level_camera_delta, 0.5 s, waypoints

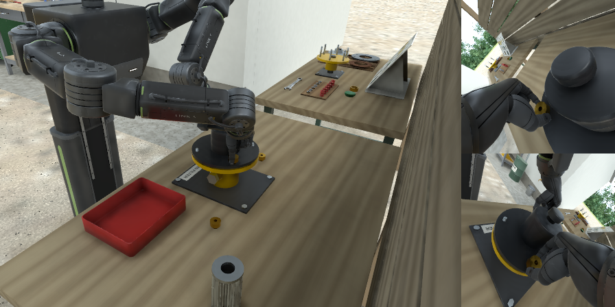R 26 436 713, 0 100 1, 10 -1 99, 10, tips 16 24 104, 12 57 105, 6 37 53, -9 36 47, -18 35 43. L -19 437 872, 0 100 1, -81 0 -59, 10, tips 17 -24 104, 13 -57 105, 5 -38 53, -8 -36 47, -18 -36 43. Base. Camera 572, 2 51 86, 100 -4 0

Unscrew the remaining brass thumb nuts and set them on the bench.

R498501499500596501504t500497500i500502500m500500500r501499500l500500500 L501499498500595500503t500503500i500497500m500501501r500500500l500500500 B500500500
